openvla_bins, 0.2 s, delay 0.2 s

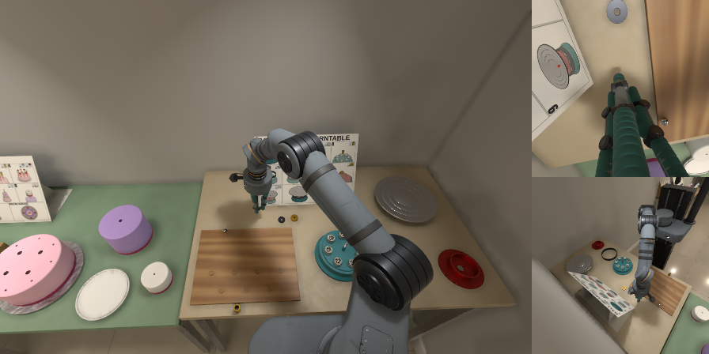R -29 121 992, 0 67 74, 52 63 -57, 18. Base. Camera 877, 0 -68 -73

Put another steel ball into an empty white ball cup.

162 135 115 128 128 128 24 128 128 128
